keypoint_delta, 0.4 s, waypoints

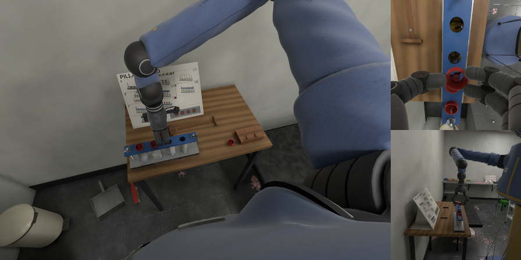R -143 611 417, -1 100 0, 25 0 -97, 25, tips 0 -26 159, 15 22 160, -15 22 160. Head -22 53. Camera 784, 0 81 59, 100 0 0

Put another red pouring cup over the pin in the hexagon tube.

R509503503504501485497501514t500503499i500496499m500496499
